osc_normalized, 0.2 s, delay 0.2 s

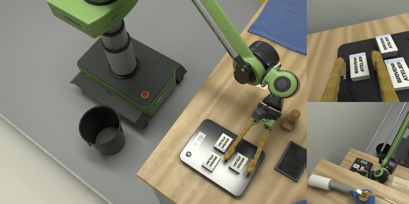R 914 -366 48, 1 -82 -57, -100 -1 0, 56. Camera 946 -671 966, -35 31 -88, 80 59 -11

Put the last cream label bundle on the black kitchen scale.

[0.000, 0.171, 0.188, 0.000, 0.000, 0.000, -0.16]
